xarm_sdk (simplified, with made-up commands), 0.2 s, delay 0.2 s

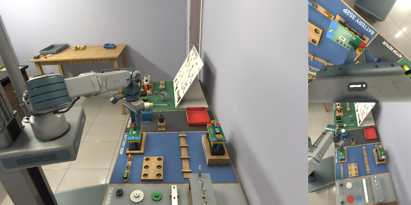R 448 -46 93, 0 0 -100, -49 87 0, 31. Base. Camera 439 -854 623, 11 87 -48, 99 -16 -6
arm.set_servo_cartesian([448.0, -46.2, 93.2, -179.9, 0.2, -150.9])
arm.set_gripper_position(238)
base.move(0.0, 0.0, 0.0)

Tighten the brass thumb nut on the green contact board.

arm.set_servo_cartesian([447.7, -45.2, 93.5, -180.0, 0.2, -142.6])
